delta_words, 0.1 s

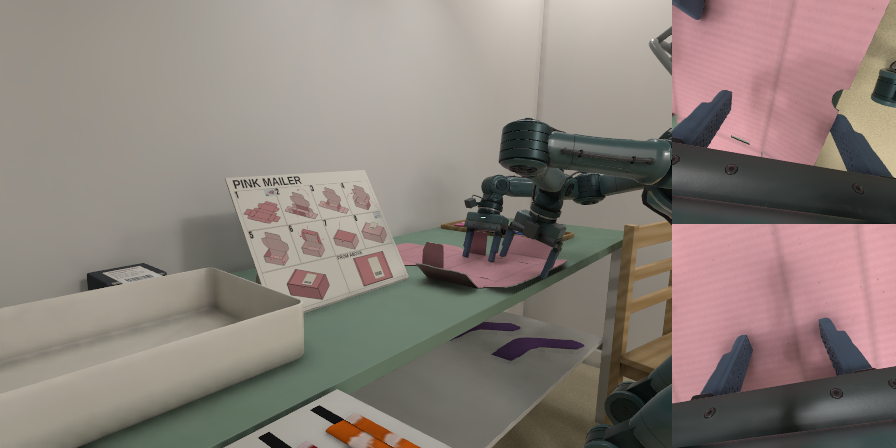R 408 313 1311, -26 93 -26, -70 0 71, 69. L 471 291 1146, -21 95 22, 66 31 -68, 101. Base. Camera 331, 0 17 99, 100 0 0

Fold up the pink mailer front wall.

R right 1 down 15 tipaway 1 open 1 L left 8 up 16 away 7 tipaway 3 tipleft 2 close 1 B500500500
